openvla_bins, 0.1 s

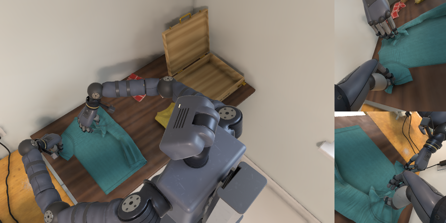R -351 70 1391, 4 38 93, -62 74 -27, 26, tips 15 26 124, 21 67 125, 4 67 125, -13 68 122, -28 70 109. L -509 183 1363, -4 57 82, -35 76 -55, 0, tips 12 -46 124, 22 -51 126, 3 -53 127, -13 -47 122, -28 -49 109. Base. Camera 1266, 4 -57 -82

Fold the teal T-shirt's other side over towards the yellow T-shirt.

135 131 121 123 127 131 69 128 128 128 128 128 128 128 128 128 128 128 128 128 128 128 128 128 128 128 128 128 0 128 128 128 128 128 128 128 128 128 128 128 128 128 128 128 128 128 128
